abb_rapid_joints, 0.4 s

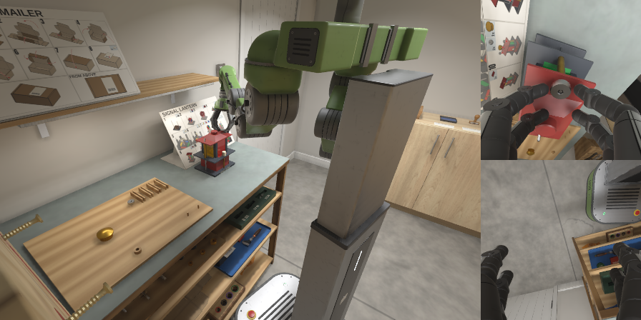R joints 73 -50 81 86 112 157 -51, 164 -464 89, 0 0 -100, 0 100 0, 126, tips 18 -74 147, 18 74 147, -18 74 147, -18 -74 147. L joints -28 54 30 20 95 165 161, 584 -28 189, -16 25 -96, -85 -53 0, 30, tips 19 23 147, 18 -23 146, -18 -23 146, -18 23 146. Torso joints 746. Base. Camera -328 650 635, 66 -58 -48, -65 -76 3
T_ROB_R: MoveAbsJ [72.7,-50.3,81.0,85.5,111.7,157.3,-51.0], vmax, fine, tool0;
T_ROB_R: g_MoveTo 126.1;
T_ROB_R: Set_thumb [18.4,-73.8,146.7];
T_ROB_R: Set_index [18.4,73.7,146.7];
T_ROB_R: Set_middle [-18.4,73.7,146.7];
T_ROB_R: Set_ring [-18.4,-73.7,146.7];
T_ROB_L: MoveAbsJ [-27.8,53.9,30.3,19.7,95.2,165.2,160.9], vmax, fine, tool0;
T_ROB_L: g_MoveTo 30.2;
T_ROB_L: Set_thumb [18.6,23.1,146.6];
T_ROB_L: Set_index [18.4,-23.1,146.5];
T_ROB_L: Set_middle [-18.4,-23.3,146.4];
T_ROB_L: Set_ring [-18.4,23.0,146.5];
Set_torso [746.0];
Set_base [0.0,0.0,0.0];

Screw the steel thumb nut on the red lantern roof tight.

T_ROB_R: Set_index [18.4,73.6,146.7];
T_ROB_R: Set_middle [-18.4,73.6,146.7];
T_ROB_L: MoveAbsJ [-27.8,53.8,30.2,20.0,95.3,164.8,160.5], vmax, fine, tool0;
T_ROB_L: g_MoveTo 17.8;
T_ROB_L: Set_thumb [18.6,15.7,146.6];
T_ROB_L: Set_index [18.4,-16.6,146.5];
T_ROB_L: Set_middle [-18.4,-17.8,146.2];
T_ROB_L: Set_ring [-18.4,16.5,146.5];
Set_base [0.0,-0.1,0.0];
